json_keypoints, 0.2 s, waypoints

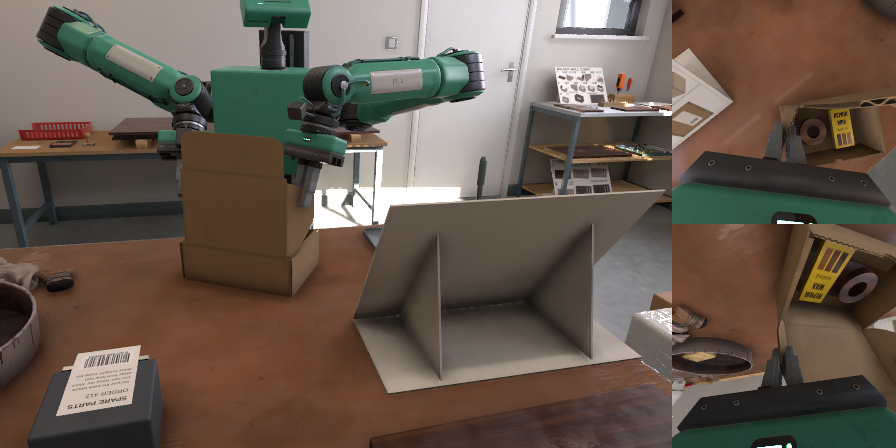R 638 -47 952, 61 11 -78, -21 98 -2, 7. L 690 195 963, 31 -18 -94, -50 -87 0, 7. Base. Camera 1516 339 1246, -93 -9 -37, -11 99 2
{"right": {"points": [564.5, -60.7, 1046.1, 640.5, -60.1, 952.3, 635.0, -33.8, 951.8]}, "left": {"points": [652.8, 215.9, 1075.4, 683.0, 183.2, 963.2, 696.3, 206.4, 963.2]}, "base": [0.0, 0.0, 0.000]}

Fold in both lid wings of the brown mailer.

{"right": {"points": [561.3, -26.4, 1045.5, 635.7, -45.6, 952.2, 637.1, -15.7, 951.9]}, "left": {"points": [644.2, 196.3, 1075.1, 681.3, 169.7, 963.2, 689.1, 198.4, 962.9]}}
